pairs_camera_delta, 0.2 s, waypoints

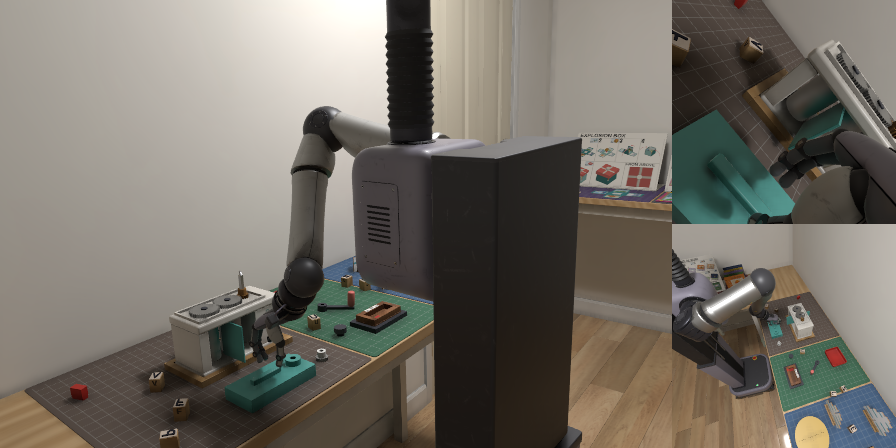R -127 260 1059, 7 97 21, -76 -9 64, 33, tips 13 17 104, 20 62 105, 6 62 105, -9 33 55. Base. Camera 552, -5 -97 -23

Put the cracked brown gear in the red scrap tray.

position x=+0 y=-9 z=-3 rotation rx=+0.0 ry=+0.0 rz=-0.1 grip=+1 thumb thumb_x=+0 thumb_y=+0 thumb_z=+0 index index_x=+0 index_y=+0 index_z=+0 middle middle_x=+0 middle_y=+0 middle_z=+0 ring ring_x=+0 ring_y=+0 ring_z=+0 | base forward=+0 left=+0 turn_left=+0.0
